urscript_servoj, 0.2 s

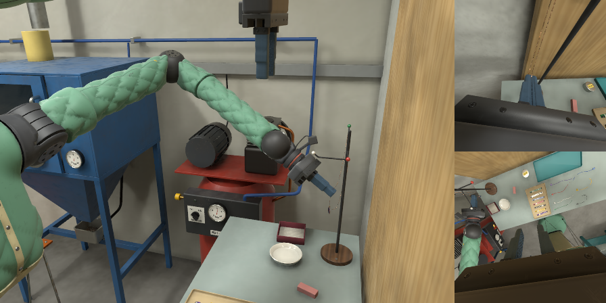R joints 125 5 -92 78 -57 97 79, 691 220 1370, 0 0 -100, -9 -100 0, 28. L joints -42 107 23 109 44 -14 57, 817 537 984, 82 -22 -53, -26 -97 0, 0. Torso joints 645. Camera 821 -388 1461, -30 88 -37, 95 31 -3
servoj([2.1736, 0.0913, -1.6141, 1.3678, -0.9872, 1.6946, 1.3872]) # right
rq_move(190) # right
servoj([-0.7389, 1.8743, 0.3949, 1.9034, 0.7720, -0.2405, 0.9975]) # left
rq_move(255) # left
set_torso([0.645])

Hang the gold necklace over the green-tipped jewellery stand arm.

rq_move(204) # left
